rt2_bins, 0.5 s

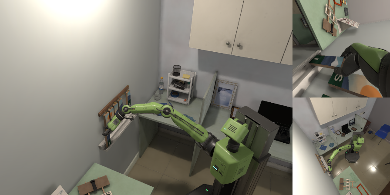R 596 -653 904, 41 -54 -73, 77 63 -4, 42, tips 24 30 124, 20 86 125, 4 88 125, -10 38 59. Base. Camera 999 548 2050, -43 -70 -57, -86 52 1

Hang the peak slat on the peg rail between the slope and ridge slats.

0 127 130 140 134 128 126 183 128 129 127 128 127 128 128 128 128 128 128 128 128 128 128
